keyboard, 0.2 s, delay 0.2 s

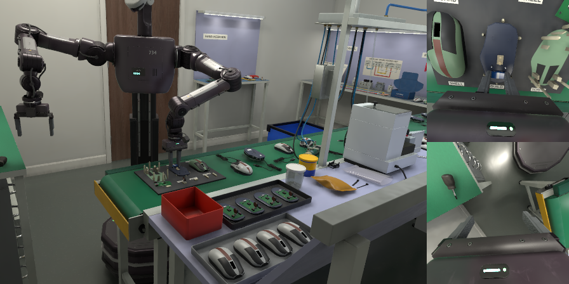R -706 449 1334, 0 100 0, 97 0 23, 110. L -146 610 1476, 1 100 0, -82 1 -57, 29. Base. Camera 642, 2 32 95, 100 -6 0

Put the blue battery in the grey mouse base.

L> r5 x28
